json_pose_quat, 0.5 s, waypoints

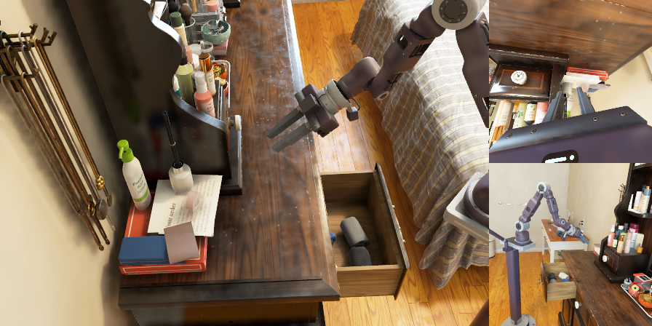R 560 196 394, 46 66 -59, -88 44 -20, 30. Camera 35 766 1146, 51 -45 -73, -71 -70 -7
{"arm": {"position": [0.560, 0.196, 0.394], "rotation": [0.424, -0.506, 0.734, 0.157], "gripper": 0.030}}

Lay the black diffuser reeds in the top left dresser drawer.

{"arm": {"position": [0.651, 0.342, 0.472], "rotation": [0.474, -0.233, 0.838, 0.135]}}
